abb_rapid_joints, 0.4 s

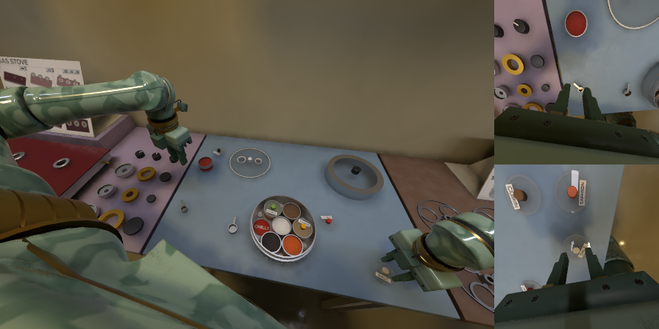R joints 94 51 -115 115 -125 79 -81, 403 -240 49, -1 0 -100, -82 -58 1, 32. L joints 120 89 -116 125 124 -108 71, 342 409 180, -1 1 -100, 0 -100 -1, 25. Torso joints 357. Base. Camera 128 40 553, 59 34 -73, 50 -87 0
T_ROB_R: MoveAbsJ [94.0,51.4,-114.9,114.7,-124.9,79.1,-81.5], vmax, fine, tool0;
T_ROB_R: g_MoveTo 32.5;
T_ROB_L: MoveAbsJ [119.6,88.6,-115.6,125.0,123.6,-107.8,70.8], vmax, fine, tool0;
T_ROB_L: g_MoveTo 24.5;
Set_torso [357.0];
Set_base [0.0,0.0,0.0];

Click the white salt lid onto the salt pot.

T_ROB_R: MoveAbsJ [91.7,50.7,-115.2,113.2,-126.1,77.1,-80.7], vmax, fine, tool0;
Set_base [0.0,0.1,0.0];
